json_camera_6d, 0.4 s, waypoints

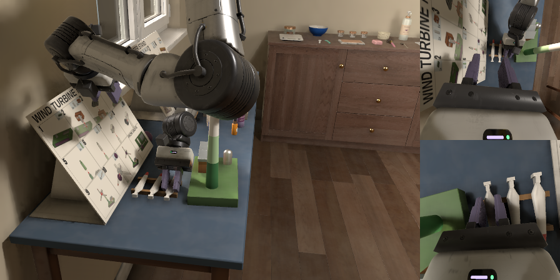R -104 123 1033, -11 94 -33, -99 -8 11, 20. L -236 -107 880, 13 43 89, 97 11 -19, 38. Base. Camera 581, 3 -90 -43
{"right": {"position": [-0.104, 0.123, 1.033], "rotation": [-0.078, -0.344, -0.936, -0.991, -0.077, 0.111], "gripper": 0.020}, "left": {"position": [-0.236, -0.107, 0.880], "rotation": [0.184, -0.897, 0.403, 0.975, 0.114, -0.192], "gripper": 0.038}, "base": [0.000, 0.000, 0.000]}

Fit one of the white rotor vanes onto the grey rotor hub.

{"right": {"position": [-0.104, 0.113, 1.028], "rotation": [-0.071, -0.336, -0.939, -0.991, -0.084, 0.105], "gripper": 0.010}, "left": {"position": [-0.235, -0.107, 0.880], "rotation": [0.184, -0.897, 0.403, 0.975, 0.114, -0.192], "gripper": 0.038}, "base": [0.000, 0.000, 0.000]}
